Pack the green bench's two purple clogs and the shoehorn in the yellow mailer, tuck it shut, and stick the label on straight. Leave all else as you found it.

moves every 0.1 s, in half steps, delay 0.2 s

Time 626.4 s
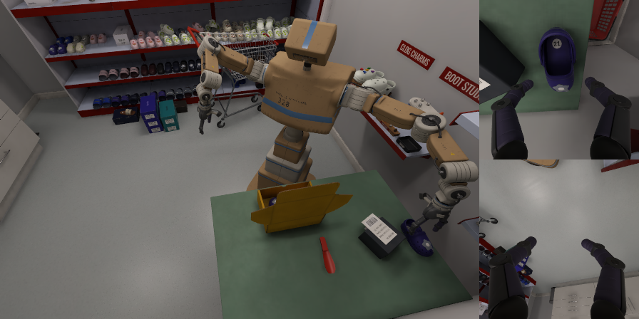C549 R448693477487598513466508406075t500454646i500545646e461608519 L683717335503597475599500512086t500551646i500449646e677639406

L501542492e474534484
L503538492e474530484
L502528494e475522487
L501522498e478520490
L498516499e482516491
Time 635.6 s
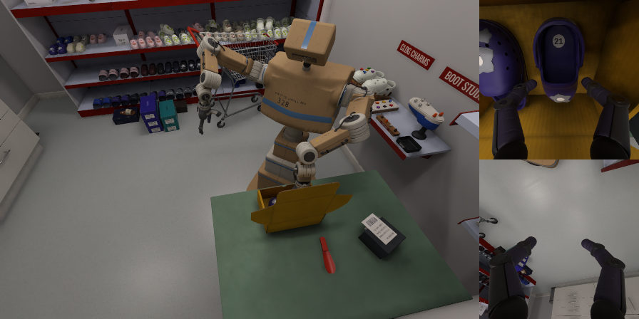C549 R448694477488598513466508406075t500454646i500545646e461608520 L562724368503598479599500517074t500546646i500455646e606634403

L504422501
L503446503
L503472503
L504490501
hold
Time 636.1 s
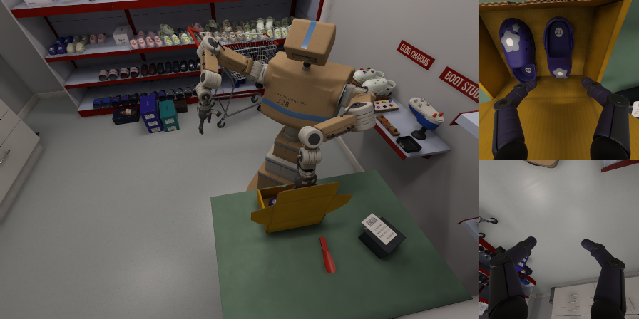C549 R448694477488598513466508406075t500454646i500545646e461608520 L562704368503598479599500517074t500545646i500455646e607623406

hold
hold
Lt500504501i500496501
Lt500513502i500486502
Lt500523501i500477501
Lt500520500i500477499
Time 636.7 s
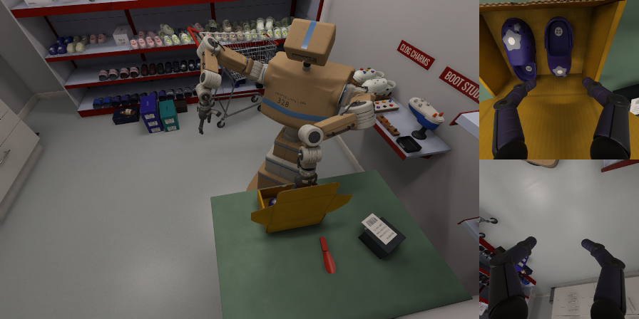C549 R448694477488598513466508406075t500454646i500545646e461608520 L562703368504598479599500517079t500548647i500452647e607623406

Lt500514498i500485498
Lt500507498
Lt500504499
hold
L508498503500502500500t500494501i500506500
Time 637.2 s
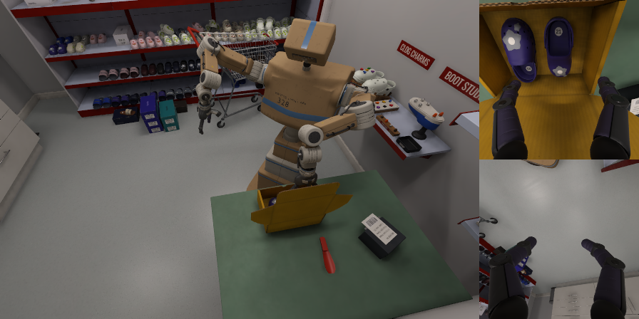C549 R448694477488598513466508406075t500454646i500545646e461608520 L562703368504598479599500517126t500574646i500427647e607623406

L520496505502508501500t500487500i500512500
L536494506504516501500i500511500e538484488
L558492510506526500500t500491499i500510499
L578492513508536501500t500494500i500511500
L599490514510546501500t500494500i500511500
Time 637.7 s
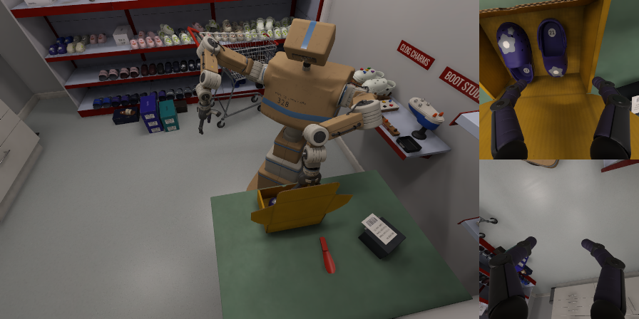C549 R448694477488598513466508406075t500454646i500545646e461608520 L567703368502598481600500509107t500562646i500439647e612621405

L614488515510554501500t500494500i500512500
L621486513510560501500t500493500i500511497
L622488509508564503500t500493500i500512492
L619490499504566501500t500492500i500513485
L615490492498566499500t500492497i500511487e594502522
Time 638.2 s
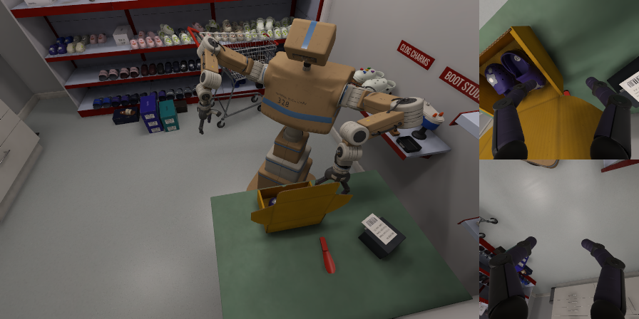C549 R448693477488598513466508406075t500454646i500545646e461608520 L593700372493599489593503464078t500552646i500457645e642617401

L605492478493564495500t500492494i500510492
L596494468490566492500t500492491i500503498
L590498460487564489500t500488487i500503499
L586498456486562486500t500489490
L588500455484564484500t500492494e525516507
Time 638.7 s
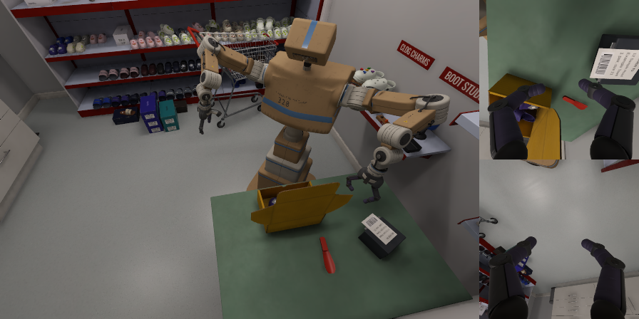C549 R448693477488598513466508406075t500454646i500545646e461608519 L621699367489599491556498417049t500538638i500472631e668619407

L589502457487564483500t500500503i500503499
L592506462489562483500t500503505i500508498e523522506
L595506466490564481500t500502500i500500501e521522505
L598506469492564480500t500498496i500498501e520522505
L597506473494564481500e516520503
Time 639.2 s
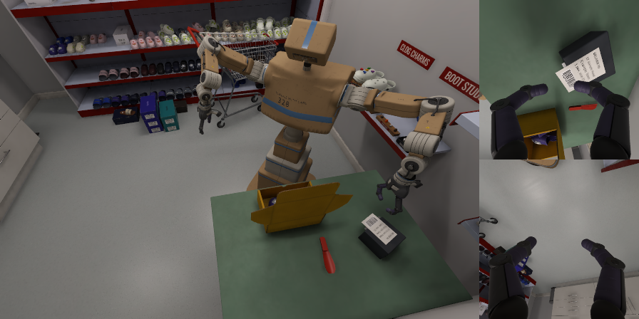C549 R448693477488598513466508406075t500454646i500545646e461608519 L645701355495599485503485401037t500531635i500477629e677623410

L592508475496560482500e511524500
L588508478496556482500t500498499e507520498
L576506484497548484500
L557502488498538489500
L541500491499528491500
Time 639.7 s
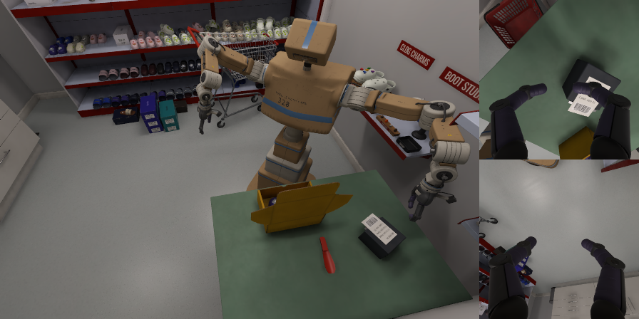C549 R448693477488598513466508406075t500454646i500545646e461608519 L670704348501598482449485415037t500528630i500474631e682629412

L527498497498518493500e494508492
L513498500
hold
L501496504500500500500
hold
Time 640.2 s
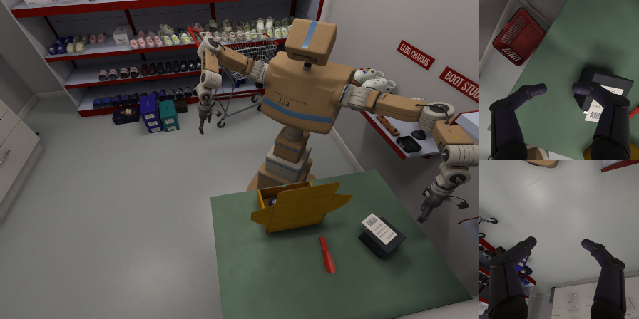C549 R448693477488598513466508406075t500454646i500545646e461608519 L678705346503598482434488426037t500527630i500474631e683631411

L499496504
hold
hold
L497496503
L494496504
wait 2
